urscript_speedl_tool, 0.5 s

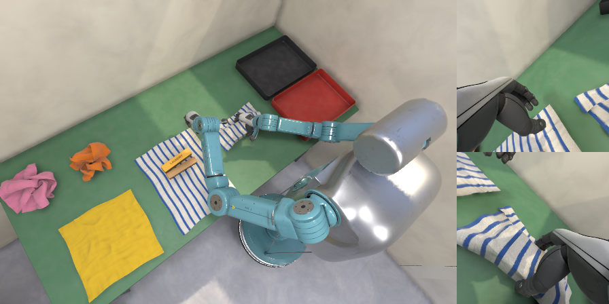R 216 1119 614, 0 100 0, -62 0 78, 70, tips 15 7 124, 21 90 125, 4 92 125. L -19 1037 557, 0 100 0, 62 0 -78, 30, tips 15 -24 124, 21 -69 125, 4 -69 125. Base. Camera 1939, 12 91 39, 99 -13 0

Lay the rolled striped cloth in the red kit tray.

speedl(in_tool([0.000, 0.000, 0.000, 0.00, 0.00, 0.00]), a=5) # right
rq_move(117) # right
set_thumb([0.003, 0.057, -0.007]) # right
set_index([-0.002, -0.039, -0.002]) # right
set_middle([0.000, -0.026, -0.001]) # right
speedl(in_tool([0.000, 0.000, 0.000, 0.00, 0.00, 0.00]), a=5) # left
rq_move(174) # left
set_thumb([0.000, 0.000, 0.000]) # left
set_index([0.000, 0.000, 0.000]) # left
set_middle([0.000, 0.000, 0.000]) # left
set_base([0.000, 0.000, 0.000])
